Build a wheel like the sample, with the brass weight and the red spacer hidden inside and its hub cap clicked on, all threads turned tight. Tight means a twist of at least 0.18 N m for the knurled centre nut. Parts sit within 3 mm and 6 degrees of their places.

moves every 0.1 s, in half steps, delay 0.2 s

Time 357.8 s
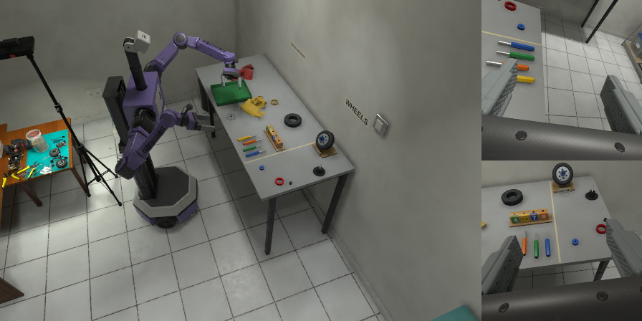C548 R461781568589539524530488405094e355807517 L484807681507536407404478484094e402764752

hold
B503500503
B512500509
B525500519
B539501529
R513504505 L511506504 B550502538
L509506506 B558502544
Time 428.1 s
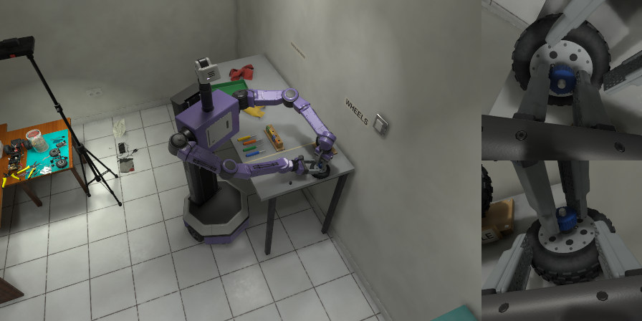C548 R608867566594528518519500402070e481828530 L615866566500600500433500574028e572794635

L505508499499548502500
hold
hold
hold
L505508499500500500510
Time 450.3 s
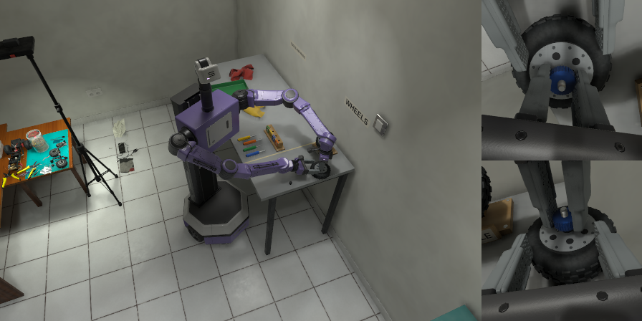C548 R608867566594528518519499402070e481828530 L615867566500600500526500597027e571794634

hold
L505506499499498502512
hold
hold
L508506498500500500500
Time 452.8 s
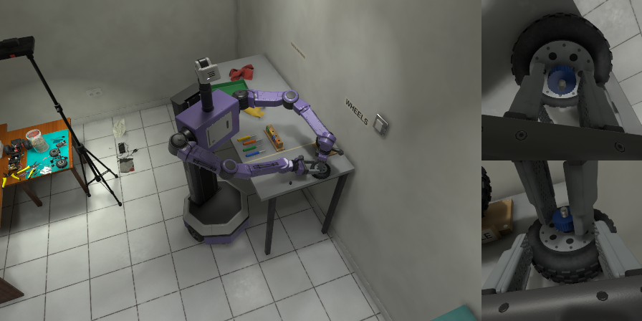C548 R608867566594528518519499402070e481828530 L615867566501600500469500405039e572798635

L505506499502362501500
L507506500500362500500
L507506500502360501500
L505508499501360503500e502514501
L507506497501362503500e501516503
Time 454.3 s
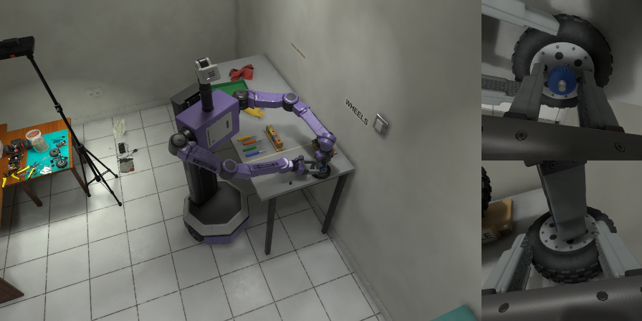C548 R608867566594528518519499402070e481828530 L615867565500600500592500540039e572802636

hold
L505506499501500503461
hold
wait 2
L505506499500524500500
L505506499500568500500
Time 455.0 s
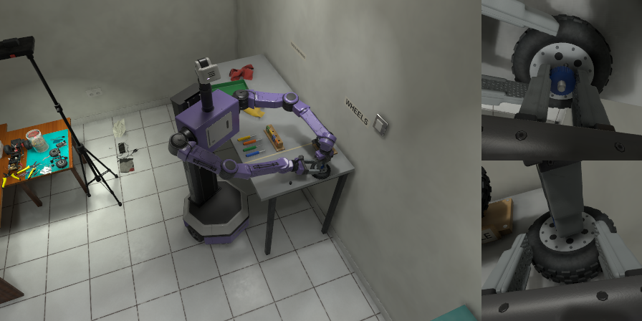C548 R608867566594528518519499402070e481828530 L615867566500600500592500540027e572802636

L505506499500608500500
L505506499499628502500
L505506499500634500500
L505506499500636500500
L505506499500636500500
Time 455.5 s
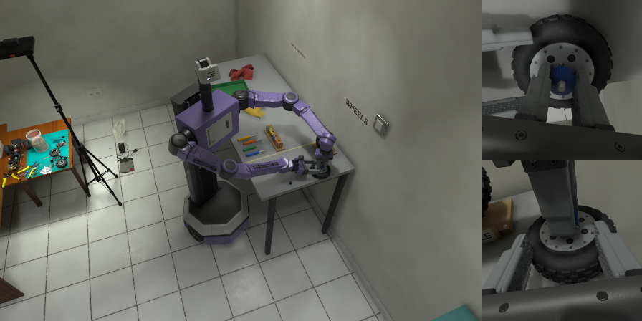C548 R608867566594528518519499402070e481828530 L615867566500600500599500489027e572801636

L505506499500634500500
L505506499500634500500
L505506499500634500500
L505506499499634502500
L505506499499634502500
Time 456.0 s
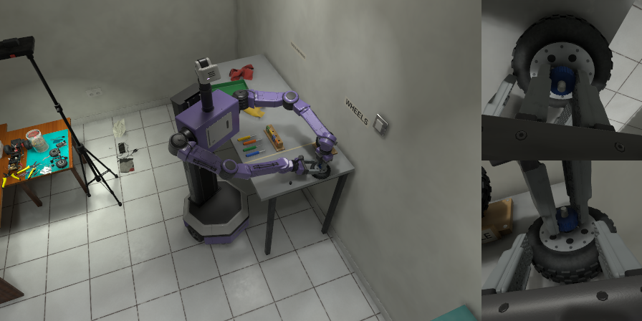C548 R608867566594528518519499402070e481828530 L615867566500600500543500410027e572799635

L505506499499636502500
L504506498500636500500
L505506499500636500500
L505506499499634502500
L504506500499620502500
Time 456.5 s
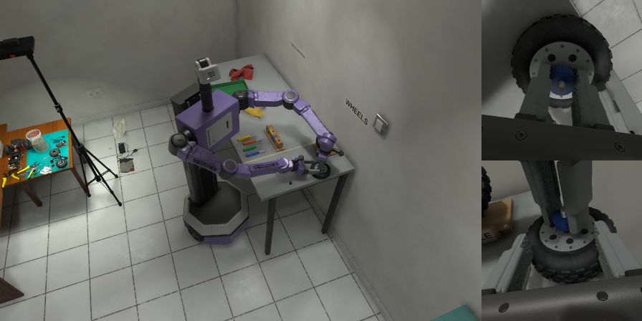C548 R608867566594528518519499402070e481828530 L615867565500600500445500416027e572797635

L504506500499596502500
L504506500500572500500
L504506500500554500500
L504506500500538500500
hold
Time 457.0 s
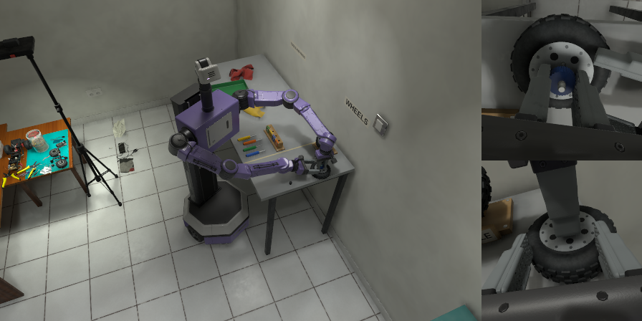C548 R608867566594528518519499402070e481828530 L615867565500600500401500484027e572796635

hold
hold
L505506499500500500500
hold
hold
hold
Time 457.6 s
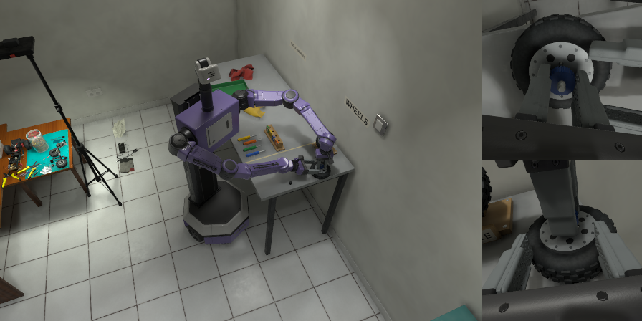C548 R608867566594528518519499402070e481828530 L615867565500600499400500500027e572795635

hold
hold
hold
hold
L505506499500500500517
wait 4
R500506493
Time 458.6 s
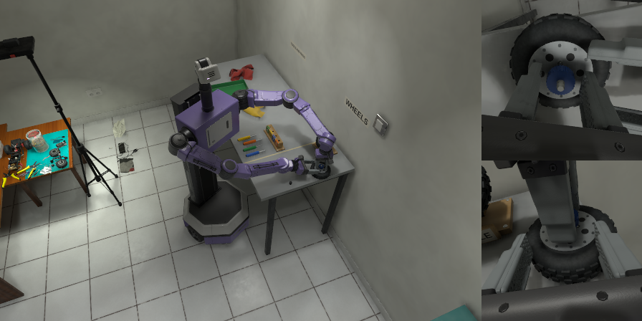C548 R608867566594528518519499402071e481828530 L615867565501600499400501500044e572795635

R491472492
R469440486 L505506499501474503500
R439412482 L500502500501432503500
R412420464501506505500 L496482502500420500500
R402442437499514509500 L496462502500444500500
R404466411502522513500 L489446496495474497500
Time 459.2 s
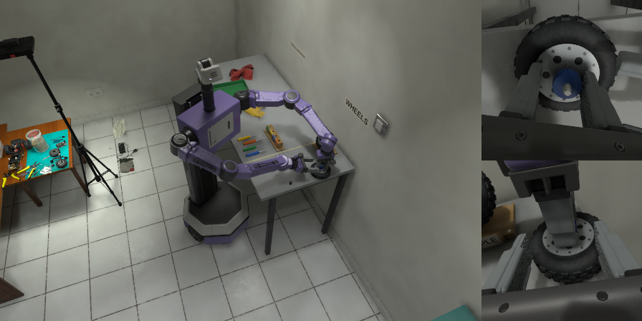C548 R604859564594531517518500402070e480819519 L616868565499600500401499486044e572796634

R408480396501526514500 L472446488486488492500
R409484390501528517500 L450460482477490484500
R408484389501528517500 L433482479473488479500
R406486388501528517500 L427500478468486479500
R408488389501528517500 L426508475467484478500
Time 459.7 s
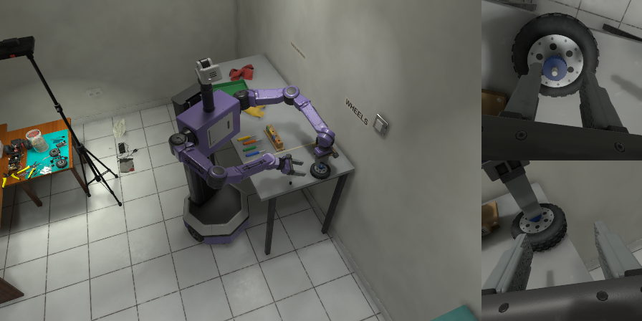C548 R584850546592538504503502400070e467805498 L612859564504600493409501458044e572792642

R409488388501530517500 L426510475466484480500
R409488388500530516500 L424510476467484478500
R406486388500530516500 L424510476467484478500
R406486388500530516500 L424508476467484478500
R410488393502528515500 L425508477466484480500
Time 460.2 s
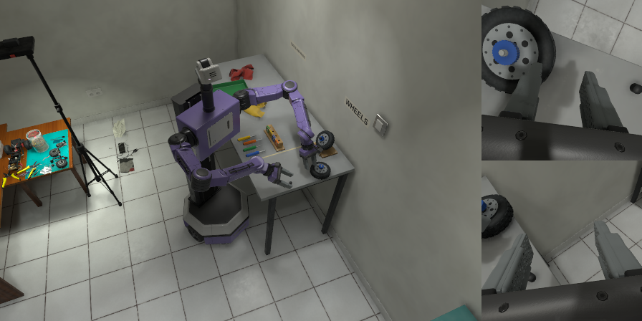C548 R564847522586549485481502402070e450794487 L596859559523593471415505448044e571794656

R418490403501526514500 L425508477466486480500
R434492423502520513500 L427508478467486478500e502528492
R450492443499516509500 L427506478467484478500
R470496464501510505500 L431504480468484479500
R486498480 L437502481469486482500
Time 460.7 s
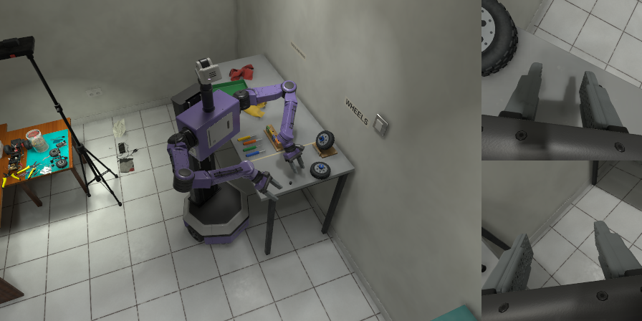C548 R545845500575558469462500407070e432787482 L580861553542578453422504437044e570798660

L449502484476490486500
R498500499 L462502489481492489500
L478500494489496491500
L488502497
hold
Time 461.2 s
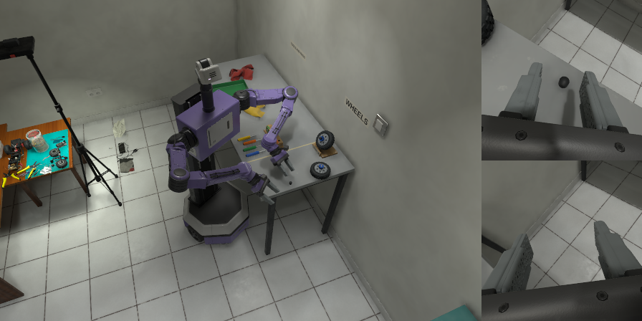C548 R541844495573560467458500409070e428786481 L567861550556560444429500429044e572803652

L498500499500500500500
hold
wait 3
L499498502
L495494504
hold
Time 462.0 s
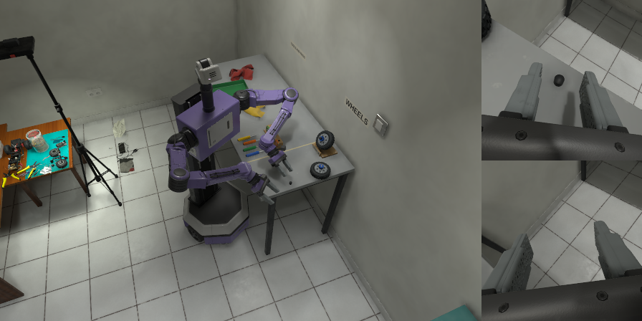C548 R541844495573560467458500409070e428786481 L565862549558558443430500429044e572803650

hold
hold
hold
L508516491500498500492
L514530480
L524548472498498499500
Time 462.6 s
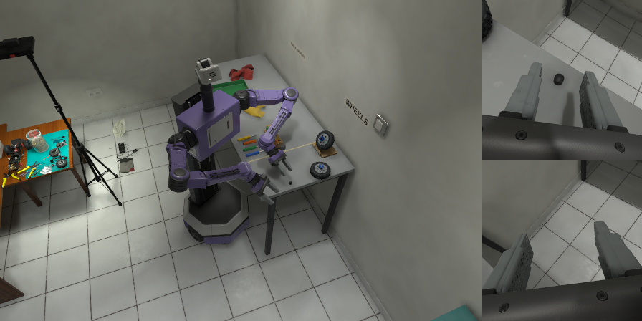C548 R541844495573560467458500409070e428786481 L565861550558558443430500429044e572803651

L527556470498498499500
L524558475
L516550481
L511536490
L506522494
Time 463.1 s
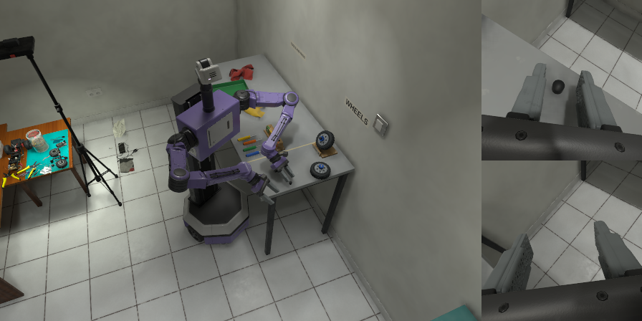C548 R541844495573560467458500409070e428786481 L569870544559557443431500428036e572807645

L504510498
hold
hold
hold
L500500500500500500464
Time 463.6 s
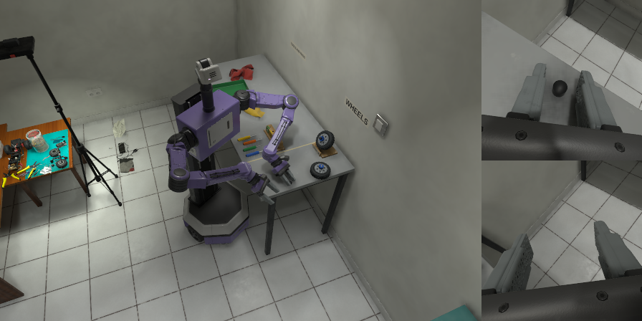C548 R541844495573560467458500409070e428786481 L571876543559557443431500428036e572809643

hold
hold
hold
L500496500
L500480500
L503458502
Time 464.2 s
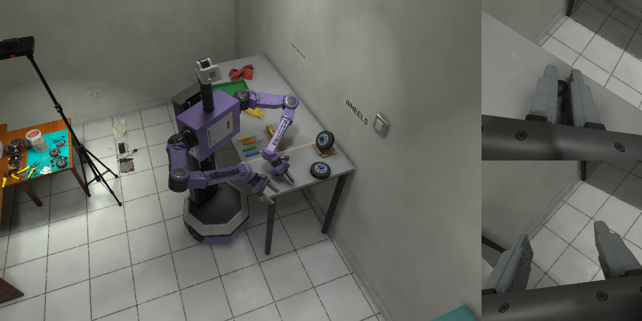C548 R541844495573560467458500409070e428786481 L571876543559557443431500428015e572809643

L520438510500498500500
L540428519500496500500
L566434530500494500500
L583448540500492500500
L595462545500490500500
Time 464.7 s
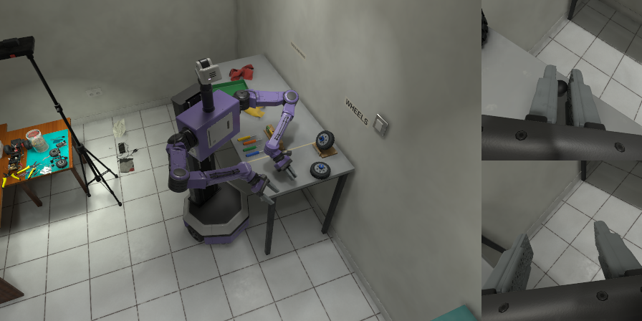C548 R541844495573560467459500409070e428786481 L575865545560557444432500427015e572805647

L598470547500490500500
L589472541501492498500
L578476537501492498500
L562480530
L543486521500494500500
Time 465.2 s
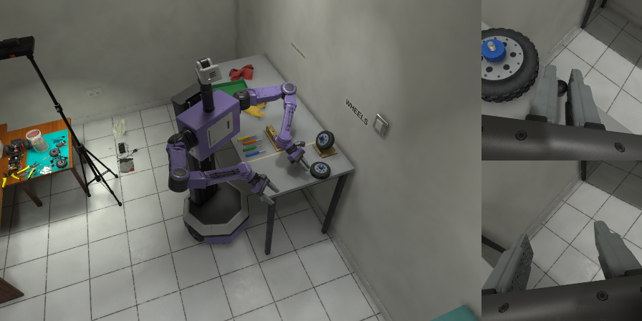C548 R541844495573560467459500409070e428786481 L593858553563558448436500423015e570801661

L525492513
hold
hold
hold
L516500505
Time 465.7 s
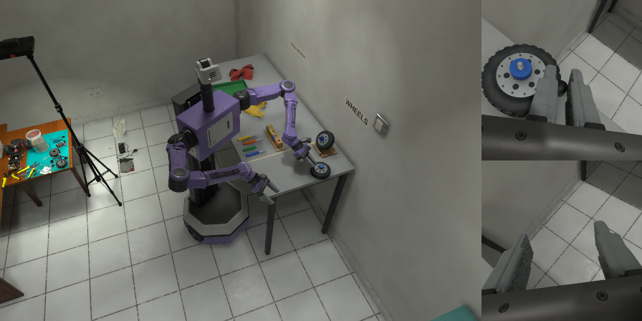C548 R541844495573560467458500409070e428786481 L602855558565557450439500421015e569800666

L534502513
L555504521
L564504526
L562506525498500499500
L551506521
L531510511
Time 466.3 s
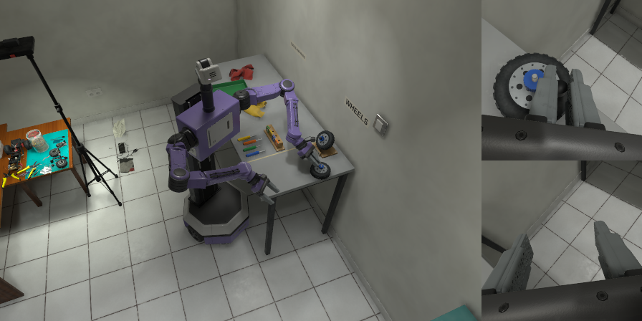C548 R541844495573560467459500409070e428786481 L610855561565558450439500421015e568800668

L515510506
L504512500
L502510501
L500510500
L499510502
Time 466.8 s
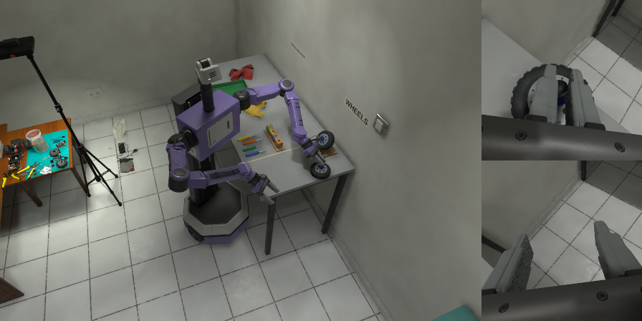C548 R541844495573560467458500409070e428786481 L617857563565557450439500421015e567801670

hold
hold
hold
hold
hold
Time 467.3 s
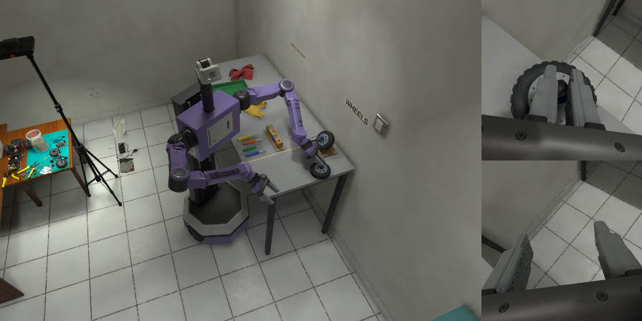C548 R541844495573560467458500409070e428786481 L617859564565557450439500421015e567802670

L498504499
L500508500
L500512500
L500510500
L498510499
L500514500
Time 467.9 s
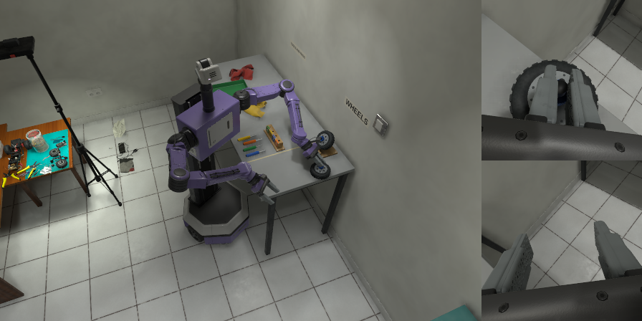C548 R541844495573560467458500409070e428786481 L617860563565557450439500421015e567802669

L500516500e499510497
L500518500
hold
hold
hold
